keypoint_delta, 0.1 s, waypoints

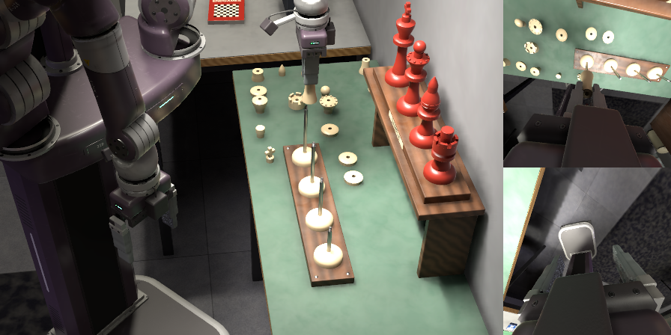R -198 961 911, 0 100 0, -64 0 -77, 94. L 101 913 1316, 1 100 0, 8 0 -100, 19. Base. Camera 1163, -1 66 75, 100 2 0

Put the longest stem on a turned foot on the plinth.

R500500500501500501501500501 L494510499499500506500500494 B501500499
